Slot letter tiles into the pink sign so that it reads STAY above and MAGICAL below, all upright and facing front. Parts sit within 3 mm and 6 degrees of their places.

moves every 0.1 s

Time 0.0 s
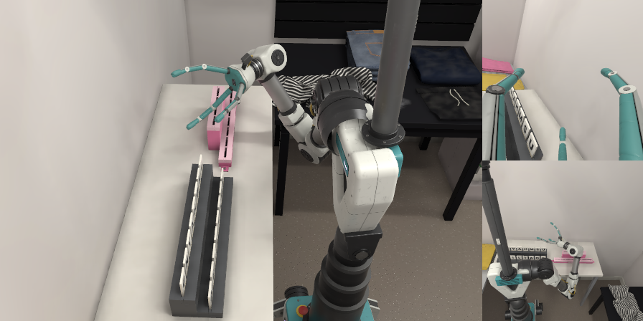C543 R468680499428507431432514572175t500404700i583548700m417548700e562753542

R501499499
R501497499
R502491499e502494500
R502484499e502486500
R502476499500500501500e503478500
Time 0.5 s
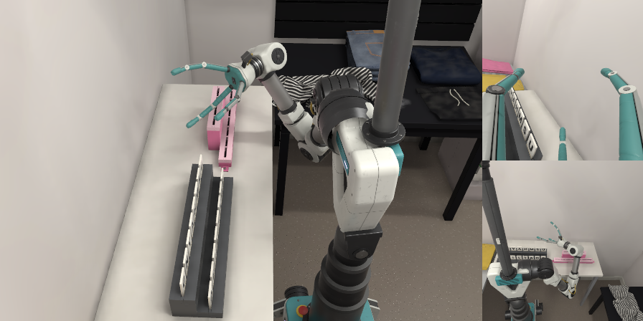C543 R468677499428507431432515572175t500404700i583548700m417548700e562751542

R502470498e501473503
R501467499e500470506
R501467499e500470506
R501470499e501471503
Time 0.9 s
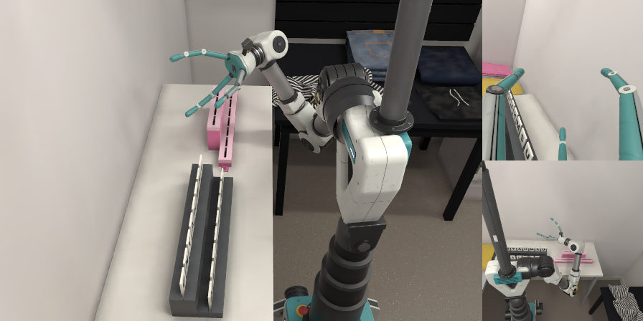C543 R468667499428506430432514572175t500404700i583548700m417548700e562741544

R501472498e502473501
R501474498e503474499
R501474498e503474499
R501474499e503474499
